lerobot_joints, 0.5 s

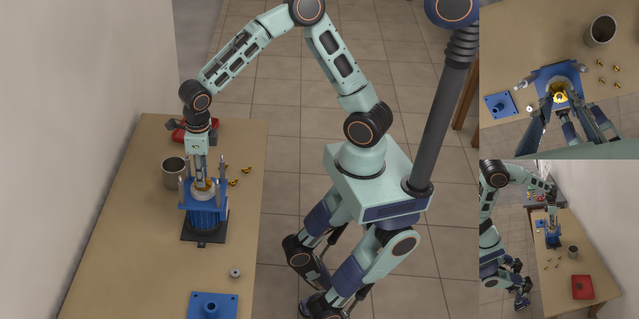R joints 50 34 54 105 -32 58 38, 491 -73 217, -1 0 -100, -34 -94 1, 32. Torso joints 358. Base. Camera 649 969 1212, -19 -72 -66, -97 25 0
{"j1.pos": 49.7, "j2.pos": 33.8, "j3.pos": 53.9, "j4.pos": 105.3, "j5.pos": -32.3, "j6.pos": 58.1, "j7.pos": 37.5, "grip.pos": 24, "t1.pos": 357.5, "forward.pos": 0.0, "left.pos": 0.0, "turn_left.pos": 0.0}

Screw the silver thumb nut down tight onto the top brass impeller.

{"j1.pos": 50.2, "j2.pos": 32.9, "j3.pos": 54.5, "j4.pos": 104.8, "j5.pos": -31.3, "j6.pos": 59.2, "j7.pos": 36.8, "grip.pos": 28, "t1.pos": 357.7, "forward.pos": -0.1, "left.pos": 0.2, "turn_left.pos": 0.0}
